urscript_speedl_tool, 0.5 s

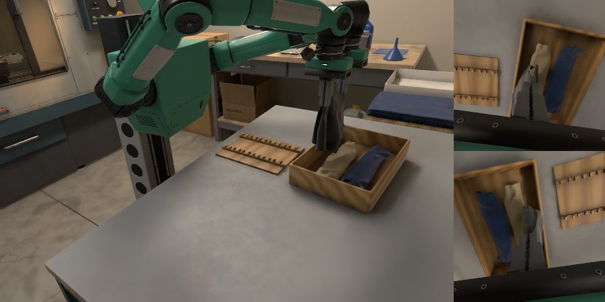R 258 288 791, 1 100 -1, -75 1 66, 3. L 337 286 883, 1 100 -2, 76 -1 -65, 2. Base. Camera 514, -3 48 88, 100 6 0

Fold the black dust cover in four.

speedl(in_tool([0.000, 0.108, -0.020, -0.01, 0.00, 0.00]), a=5) # right
rq_move(253) # right
speedl(in_tool([0.001, -0.106, -0.019, 0.00, 0.00, 0.00]), a=5) # left
rq_move(255) # left
set_base([0.000, 0.000, 0.000])
